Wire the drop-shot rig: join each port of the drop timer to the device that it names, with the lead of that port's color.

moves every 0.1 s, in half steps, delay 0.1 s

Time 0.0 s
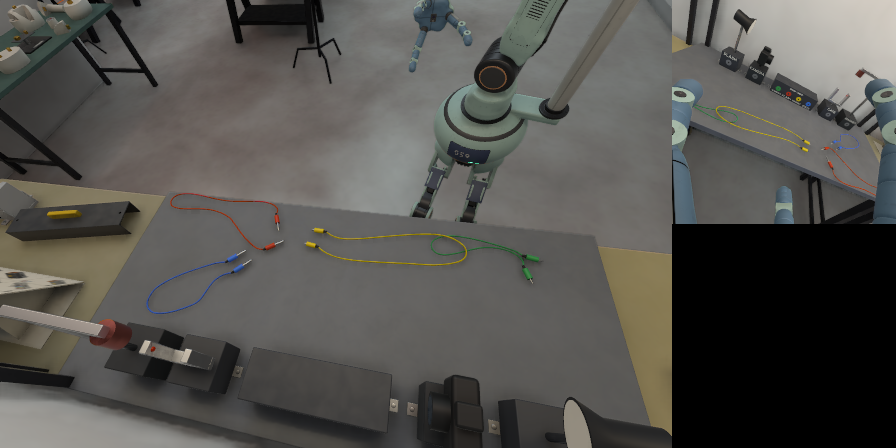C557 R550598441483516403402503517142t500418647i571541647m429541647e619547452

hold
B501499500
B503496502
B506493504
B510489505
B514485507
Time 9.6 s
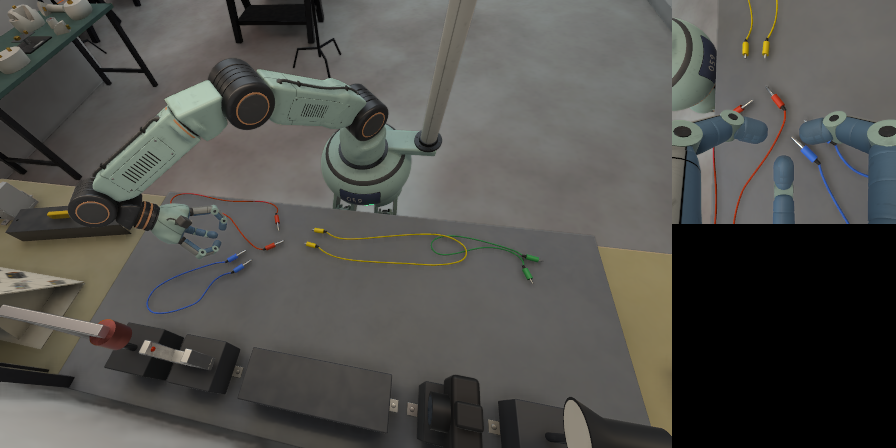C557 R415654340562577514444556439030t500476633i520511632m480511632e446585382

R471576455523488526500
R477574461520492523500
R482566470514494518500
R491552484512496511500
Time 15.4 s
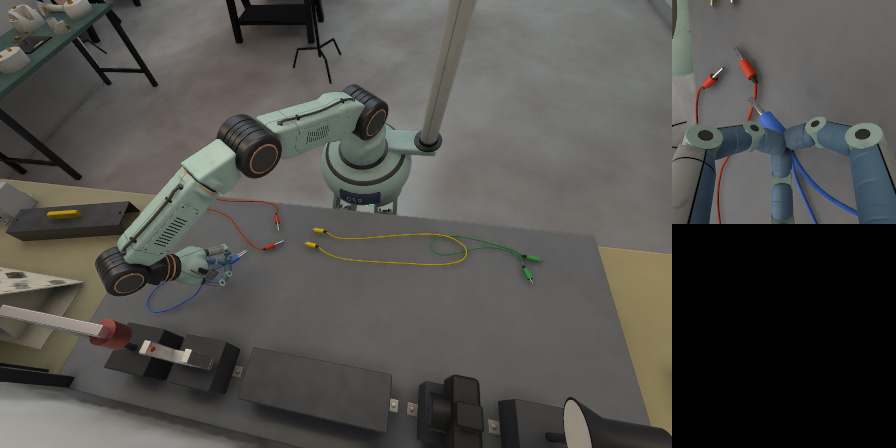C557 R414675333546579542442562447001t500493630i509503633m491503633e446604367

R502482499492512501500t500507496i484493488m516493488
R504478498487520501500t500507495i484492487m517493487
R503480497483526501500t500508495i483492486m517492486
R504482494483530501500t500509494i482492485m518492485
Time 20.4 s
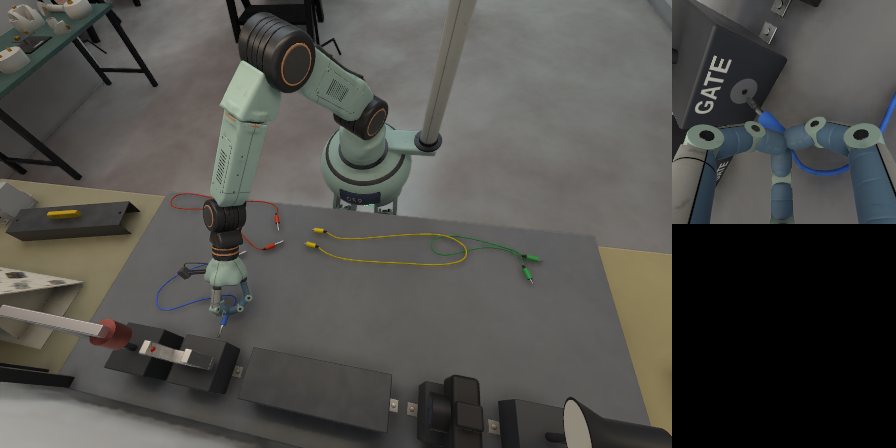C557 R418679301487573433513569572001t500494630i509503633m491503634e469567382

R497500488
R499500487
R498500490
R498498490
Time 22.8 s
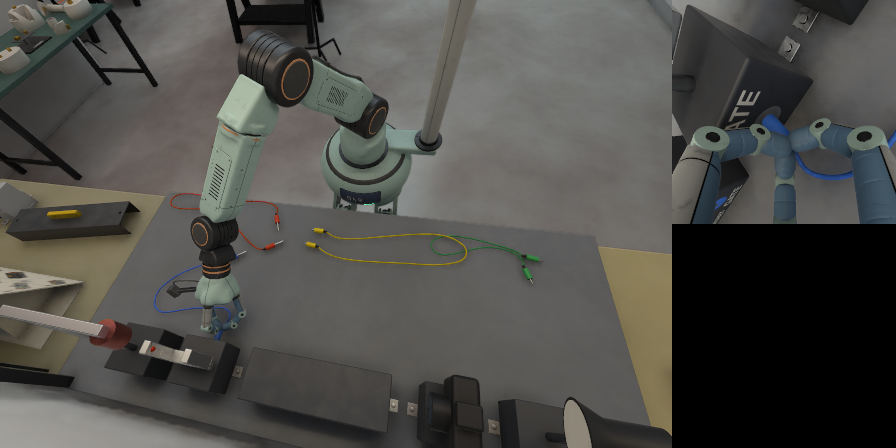C557 R415678291487574434513567573001t500498629i509508633m490507633e467572377

hold
R498502490
hold
hold
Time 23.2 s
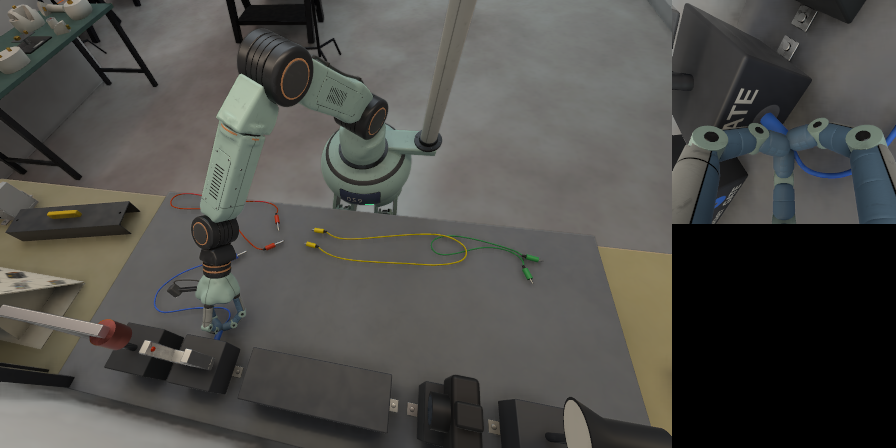C557 R416679291487574434513567573000t500497630i509506634m491505634e467571377

R500502494498500501500
R501502497m524486477
R502500499t500504495i483490484m517490484
R500500500t500491501i499499494m502500494
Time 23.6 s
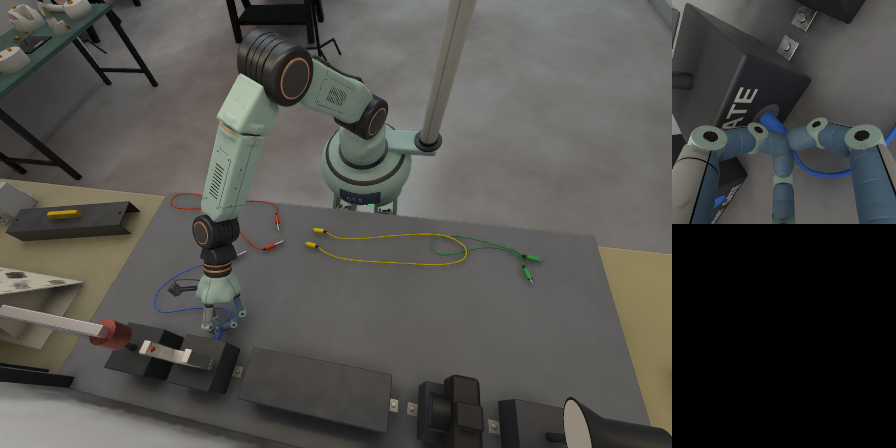C557 R416679291487573433513568572000t500496630i509505634m491504634e467571378

R501498502t500484503i510506499m491507499
Rt500483504i512508500m488509500
R502498504t500486503i512508501m488508501
Rt500494501i506503501m494503501
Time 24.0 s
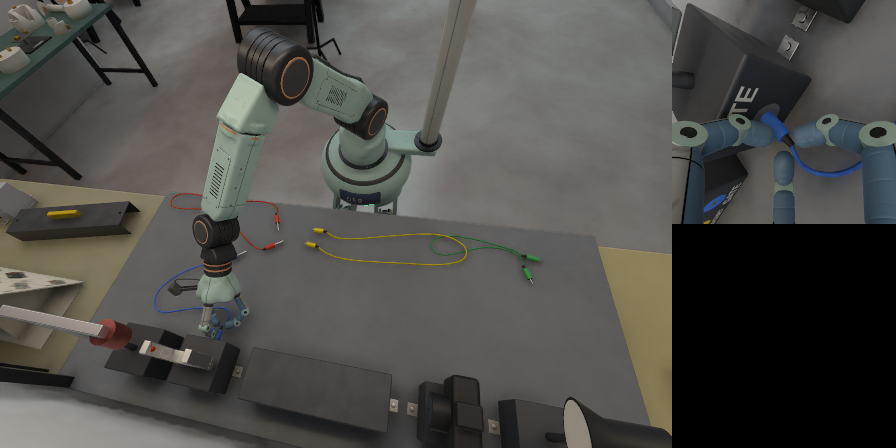C557 R416678292487573433513568572024t500480633i517510632m483510632e467571378

Rt500499499i501501500m499501500
hold
R500498500
R501492502t500499501
R503484507
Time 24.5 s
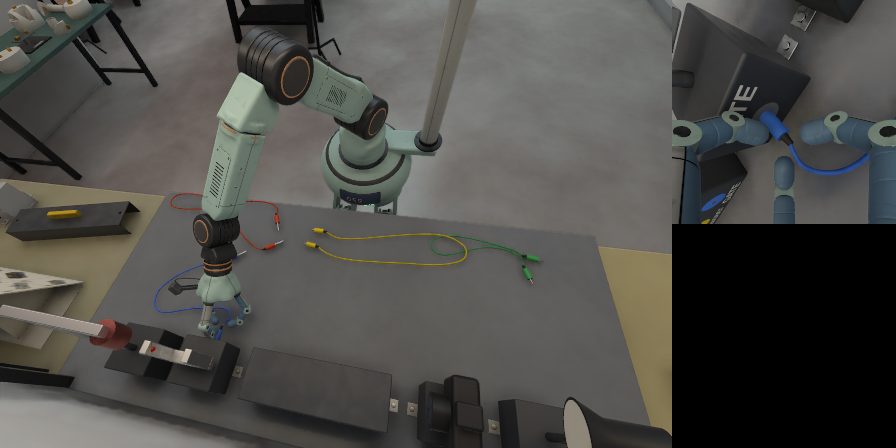C557 R416678292487573433513568572030t500477632i520512632m480512633e468570378

R504472516
R505462522500498500500
R502464521500488504500t500501500
R498470520501478508500
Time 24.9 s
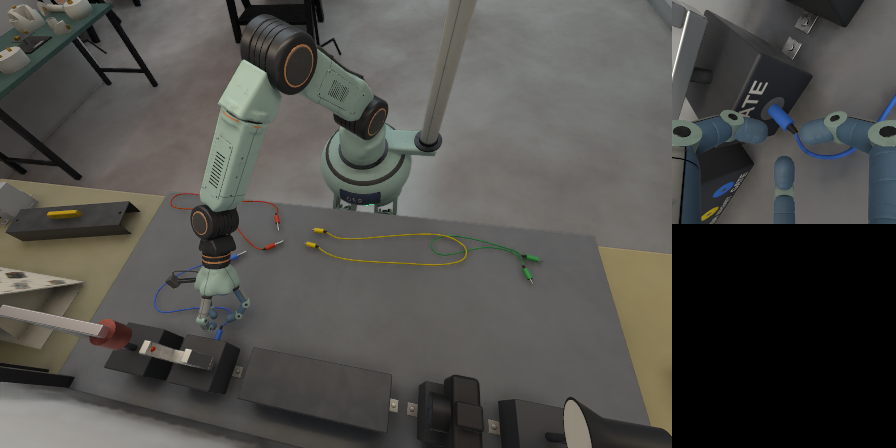C557 R417672295487573433512568572031t500476633i520512632m480512632e470566382

R494474522500472511500
R493478525501468513500
R489482526504466514500
R488486527504466514500
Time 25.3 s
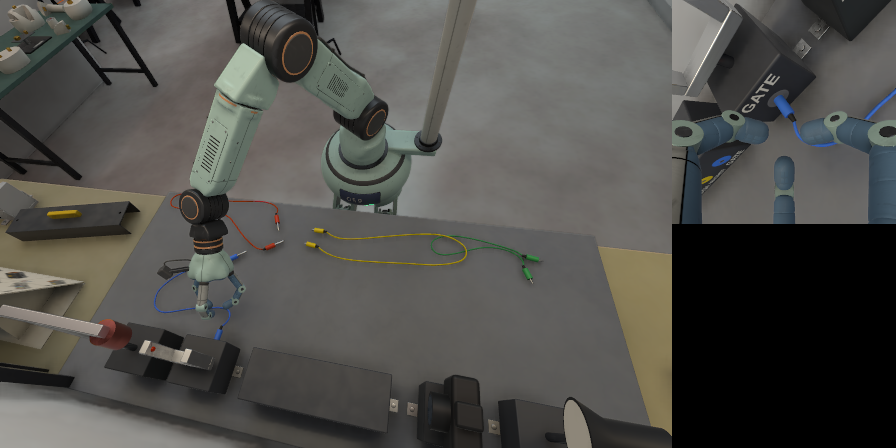C557 R416666300495572431493568573030t500477633i520512632m480512632e470564386

R488490527503466512500
R487494525503466512500
R487496525503466512500
R489498524504466509500
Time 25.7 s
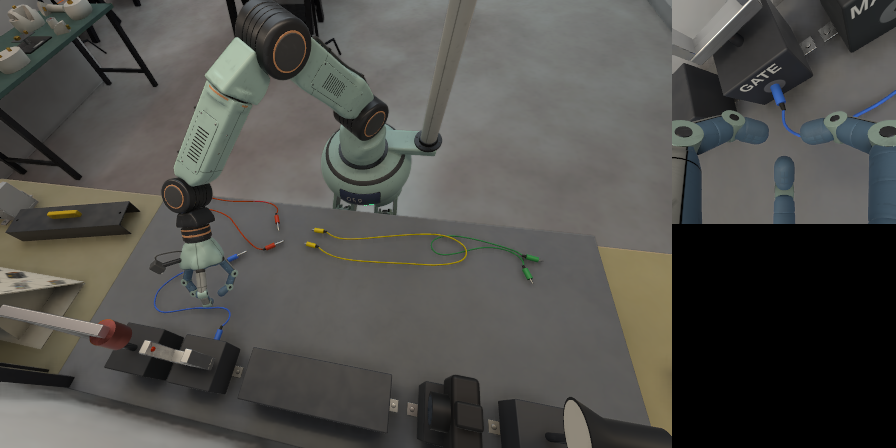C557 R413664306505574433467565569030t500477633i520512632m480512632e467564388

R489500524504466509500
R490500522504466509500
R489500520504464509500
R489500520504464509500
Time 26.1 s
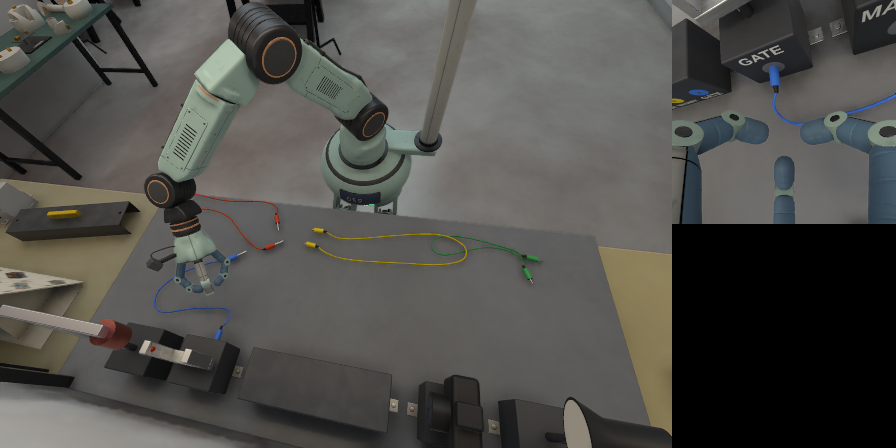C557 R411664311516576438446560559030t500477633i520512632m480512632e462566389

R487502521504466509500
R489502520506466508500
R491502519506466508500
R491504519506466508500
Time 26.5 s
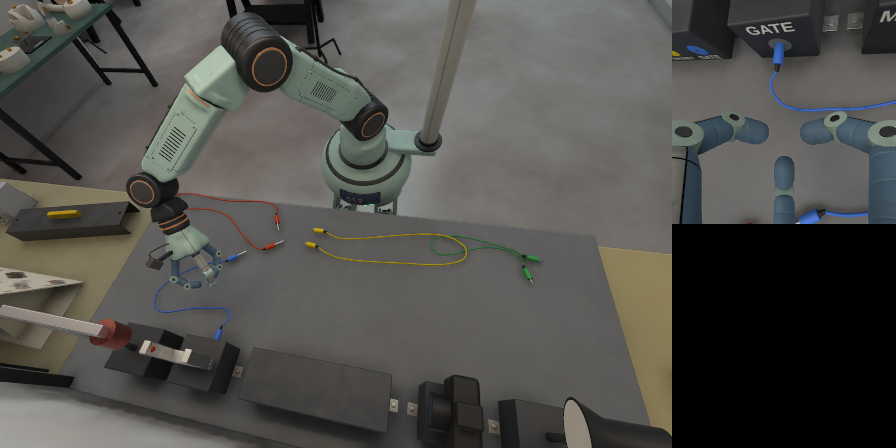C557 R409664315527580446428554544030t500477633i520512632m480512632e457570388

R490504517505466507500
R490506517505466507500
R490506517507464506500
R490506517507464506500
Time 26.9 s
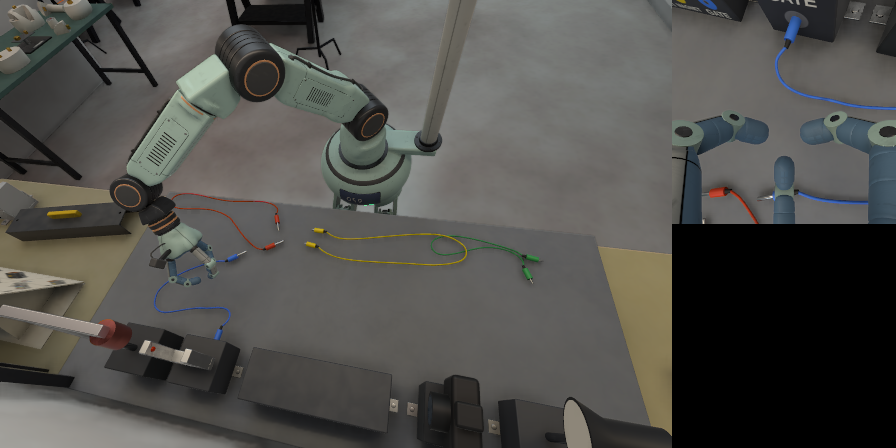C557 R407665320535583457416548525030t500477633i520512632m480512632e453574387

R490506517507466506500
R492506517508466503500
R493508518508464503500
R492510517508466503500
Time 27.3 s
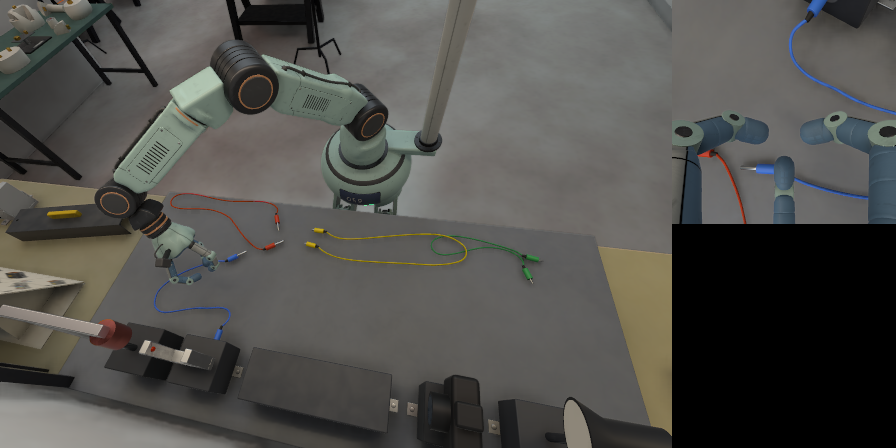C557 R405666324541587472410544503030t500477633i520512632m480512632e449579385

R492510517510466502500
R491510519512466502500
R491512519512466502500
R493514518513466499500
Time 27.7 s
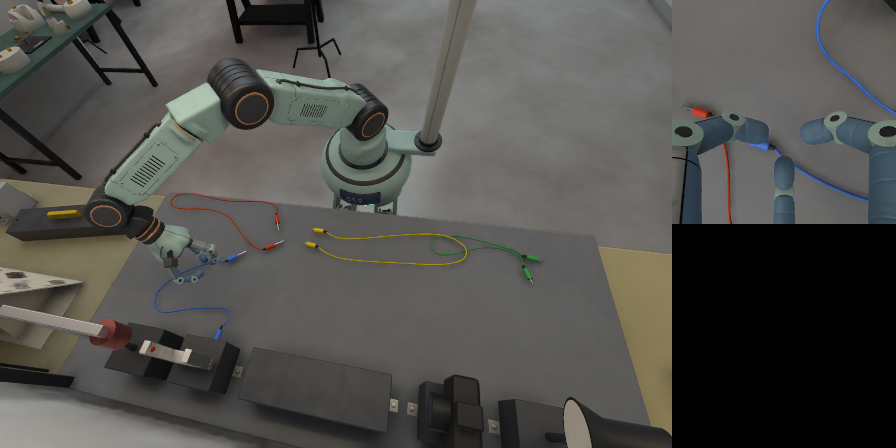C557 R404668329545589489411542483030t500477633i520512632m480512632e445586382

R494516518514466498500
R493518520514466498500
R495522519514468496500
R498524516515470494500
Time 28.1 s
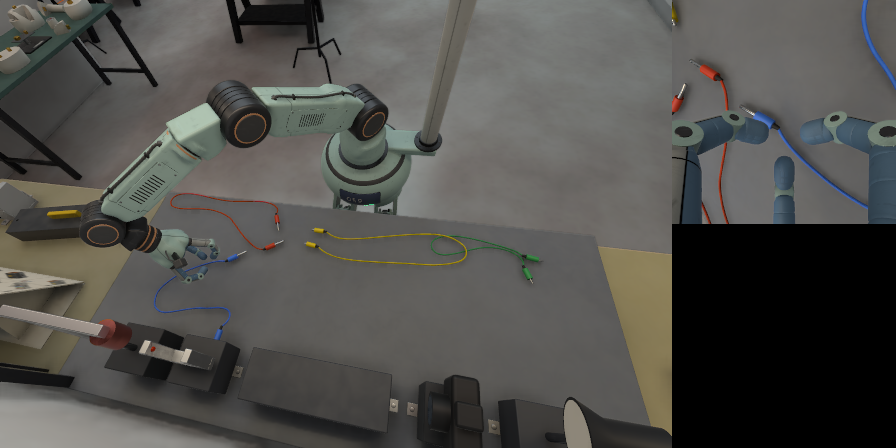C557 R402672334545589509418546464030t500477633i520512632m480512632e442594378

R499526513515472494500
R500524511513478495500
R503520507511484495500
R502514506507488497500
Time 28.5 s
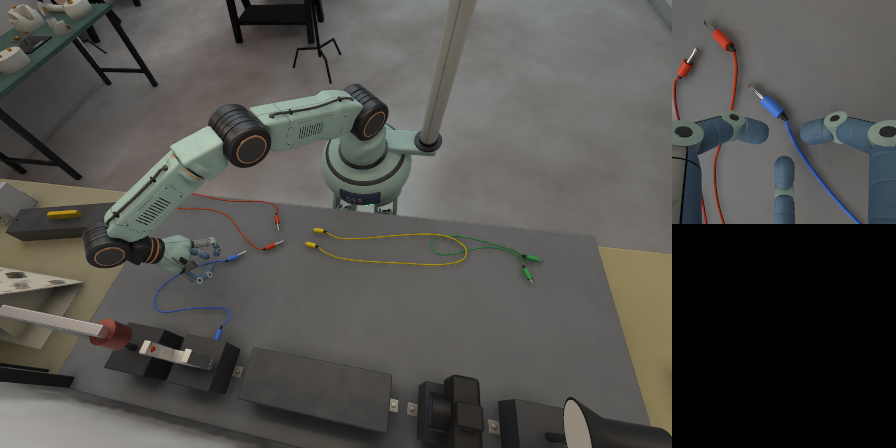C557 R402677337545585527429553453030t500477633i520512632m480512632e440604373

hold
R500502500502498499500
hold
hold
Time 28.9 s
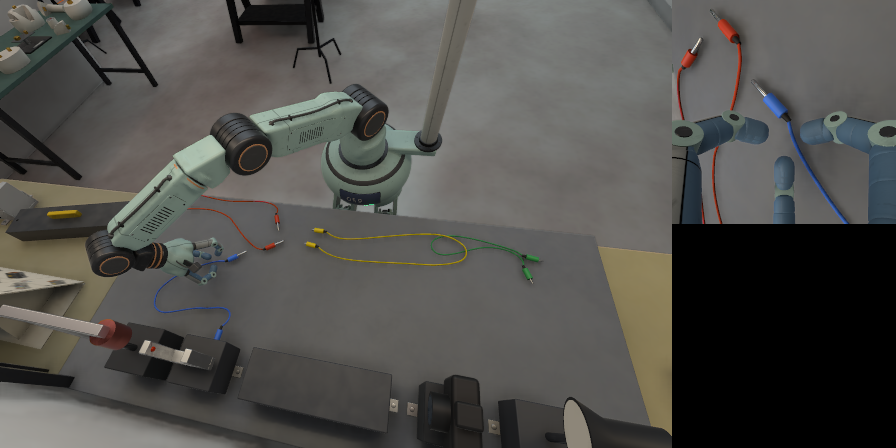C557 R402679338545583533433556451030t500477633i520512632m480512632e439607372

R509506507501506497500
R518510512504512494500
R519512514506516493500
R519514514503514492500t500505500i496497500m504497500
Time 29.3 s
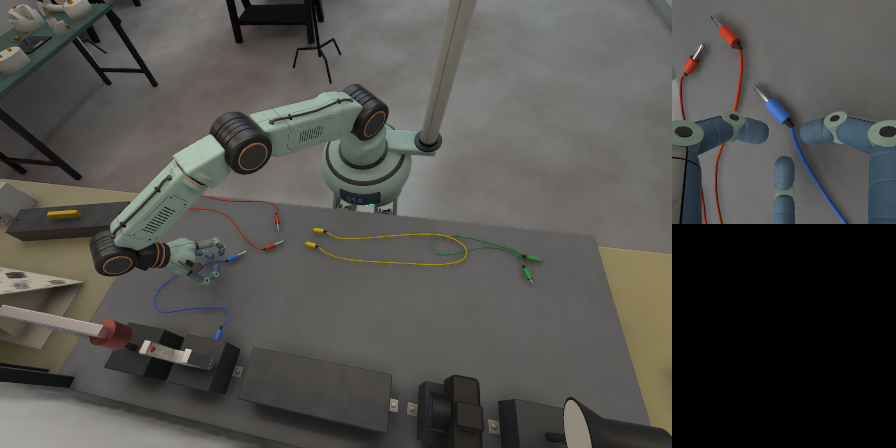C557 R404680339548581532432558455030t500477633i520512632m480512632e439606372

R516518513502510495500
R512522508i496497500m504497500
R508522503500500500500t500504500i496498500m504498500
R504516500t500504500i496498500m504498500
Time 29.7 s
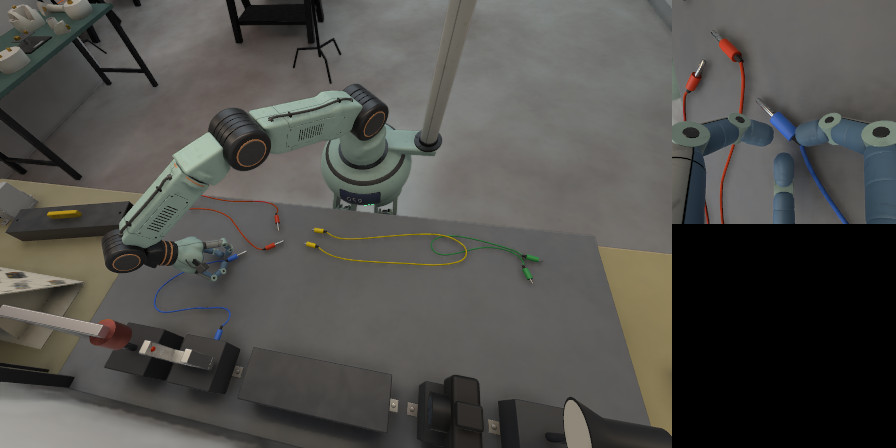C557 R408684342553579530431561462021t500482633i516509632m483509633e439605373

R502510499t500504500i496498500m504498500
R500508500t500504500i496498500m504497500
R500508500t500505500i496498500m504497500
R500508500t500500499i496498500m502499500
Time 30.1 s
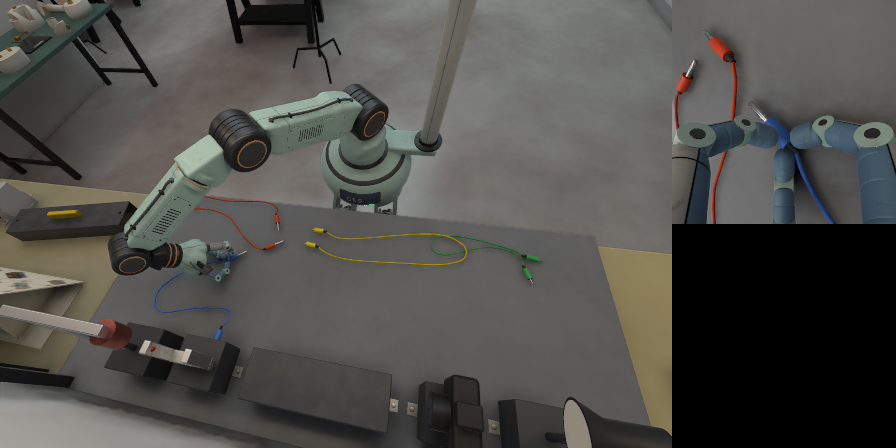C557 R408687342553579530431561461012t500487633i512507633m488507633e439606373

Rt500503498i496498498m505498497
R501510502t500504497i495497496m505497496
Ri496499496
hold
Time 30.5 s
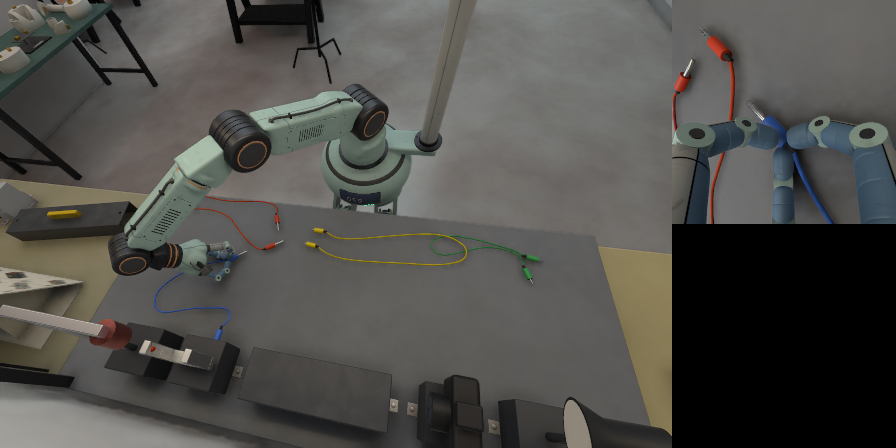C557 R408687342553579530431561461010t500487632i511505633m488506633e439606373

R501500502m505498496
R503490501
R503480501
R500472500t500501500i496498498m505498497
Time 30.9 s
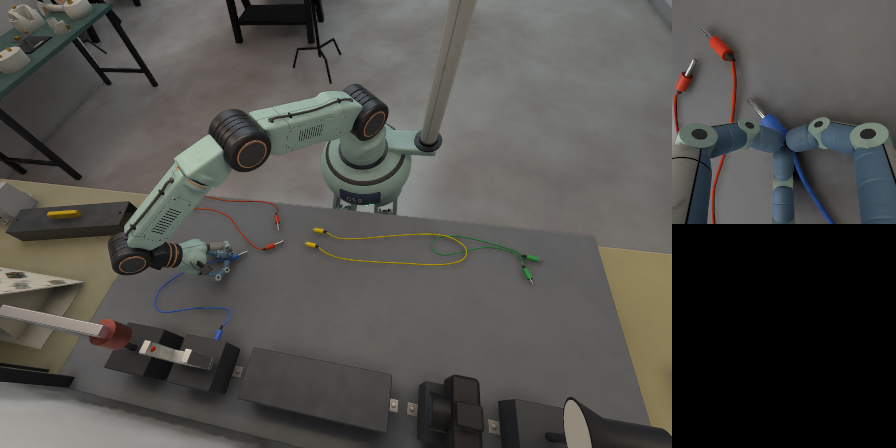C557 R408686342553579530431561461006t500490630i510505631m489505632e439605373

R498468501t500502499i495498497
R500466500t500503499i494497497m506497496
R500466500i493497496m507497495
R500470500t500503499m508496495
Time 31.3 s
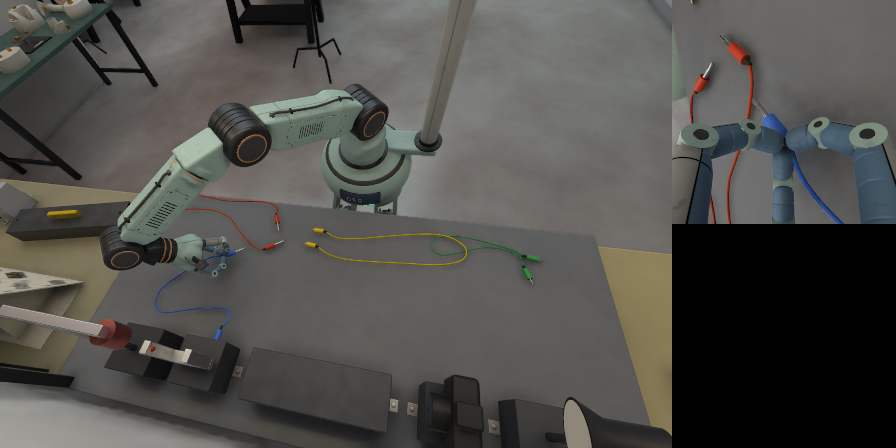C557 R408680342553579530431561461005t500491630i510505631m489505632e440602374

R500482500t500503499i492496495m509496494
Rt500503499i491497495m510496494
Rt500503499i490496494m511496493
Rt500504498i489496493m512496492
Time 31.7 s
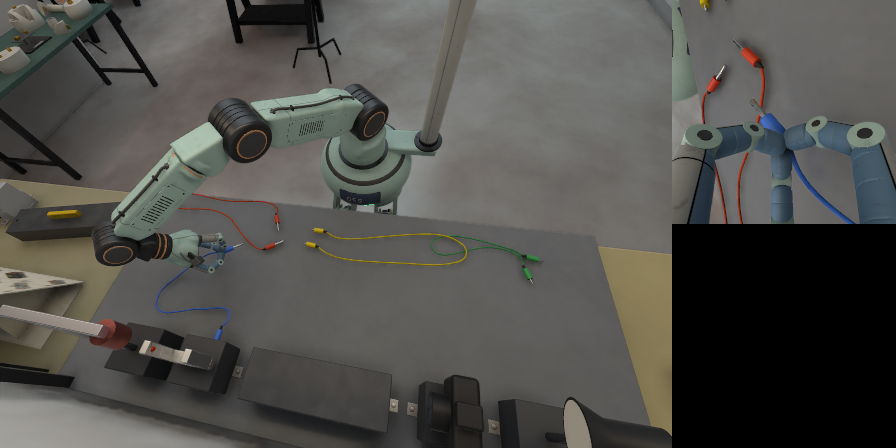C557 R408675342553579530431561461002t500493629i510503631m490503632e441600374

R502498499t500505498i488495492m513495491
R507486497496504500500t500505497i487495491m514495490
R514476492491508499500t500506496i486494490m515494489
R521476489486514497500i485494489
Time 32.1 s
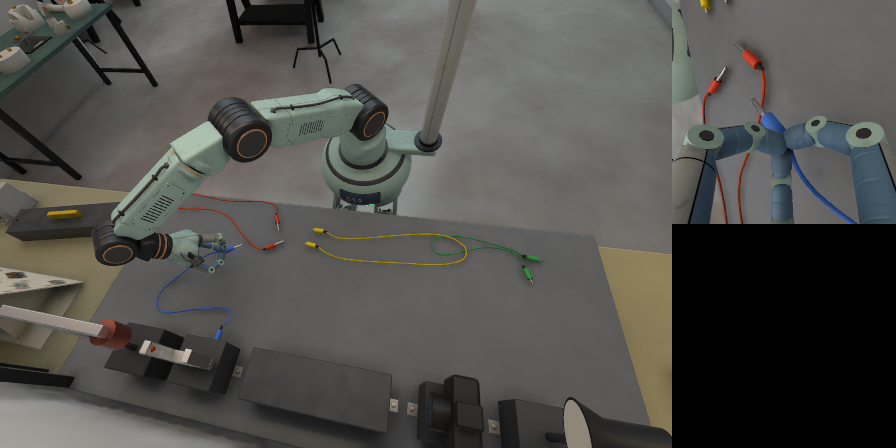C557 R409674342554579529431561461002t500494630i510503632m490503633e441599375

R526480485482520494500t500507495i484494488m516493487
R528486484480526493500t500508495i484493488m517493487
R530492483479530492500i483493487m517493486
R530494483481530491500t500509494i482492486m518492485
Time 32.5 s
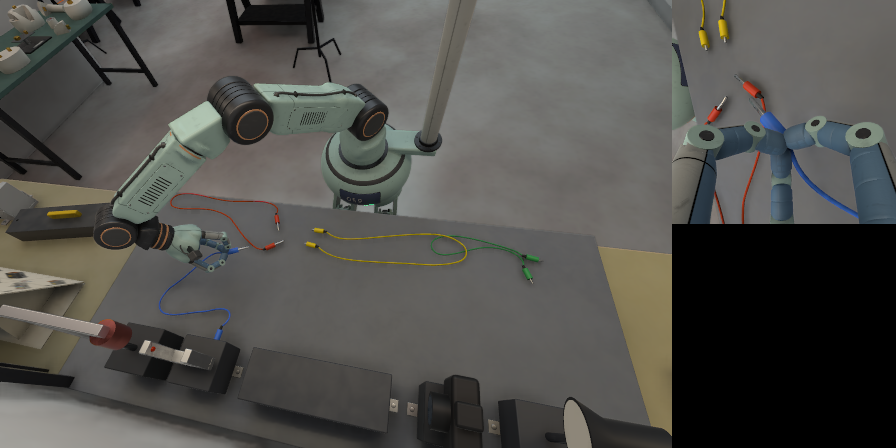C557 R414670338559580511427559464001t500494630i509503632m490503633e444590379

R526496485483530490500
R524498485485532489500t500510493i481491484m520491483
R525498487487534490500
R525500487487534490500t500511492i479491483m521490482
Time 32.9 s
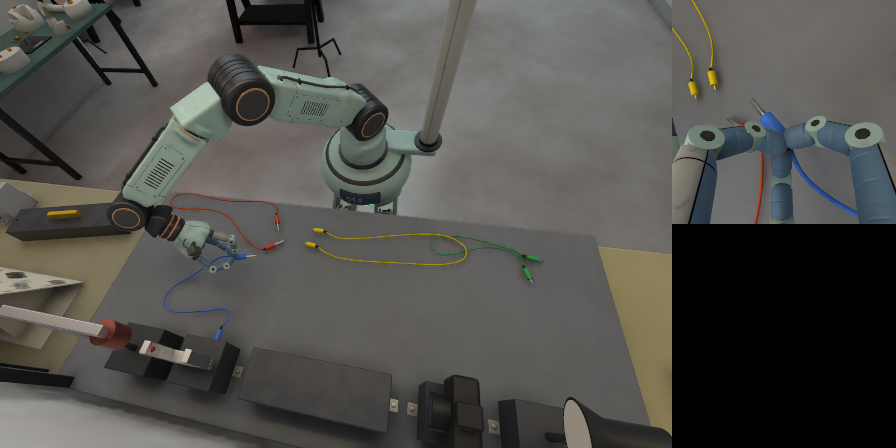C557 R421669334565575486425560474001t500494630i509503633m490503633e447582383

R522500486490532491500t500512491i479490481m522490480
R522502486492534491500
R522502486492534491500t500513490i477489479m523489478
R522500486492534491500
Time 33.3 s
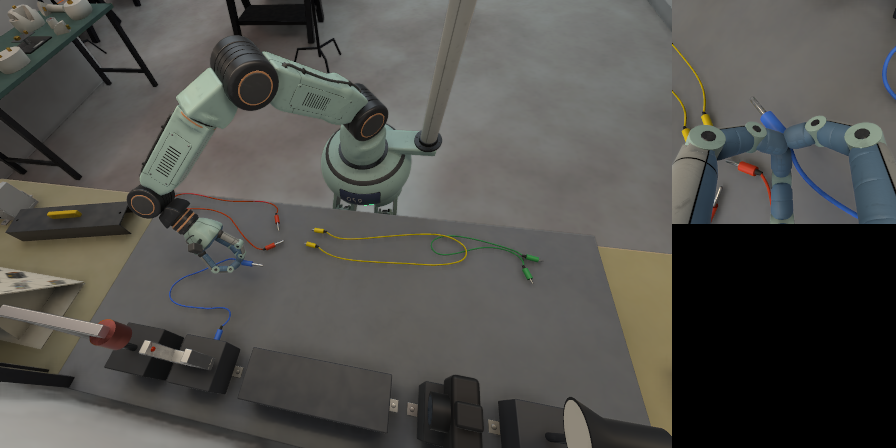C557 R426669330563569464424564489001t500495630i509503633m490503634e450576387

R522500486494534492500i476489478m524489477
R524502485496536491500t500513489
R524502485498534490500
R524502485498534490500
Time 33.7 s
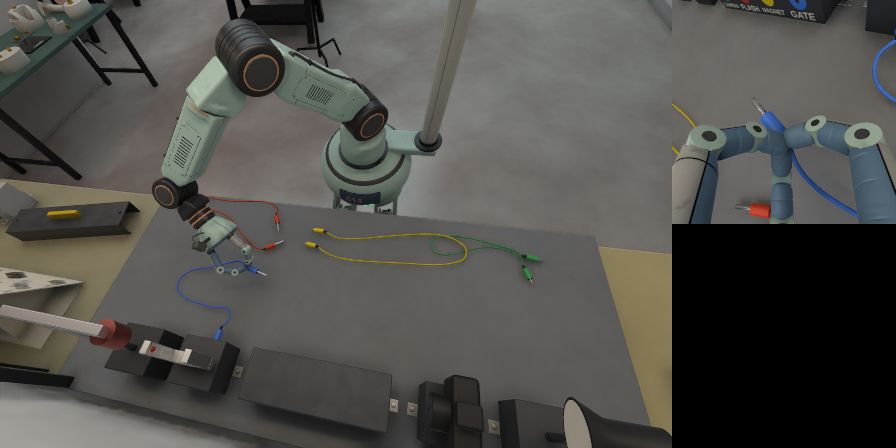C557 R430669326556563445428569506001t500495630i510503633m490503634e454571389

R522502484499536492500
R523504484501536491500
R525504483501534493500
R526504480501534493500
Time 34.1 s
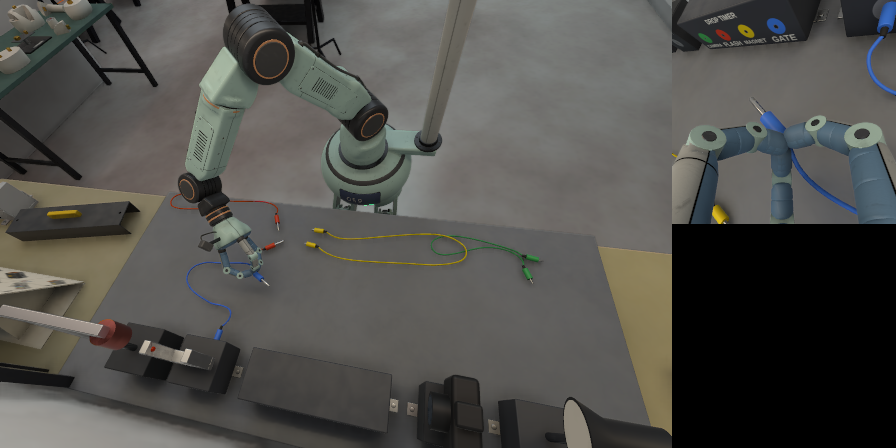C557 R435669323543559432438574524001t500495630i510503633m490503634e460566391

R526502480503536492500
R528504479505536491500
R529504477506536493500
R528506475506534493500
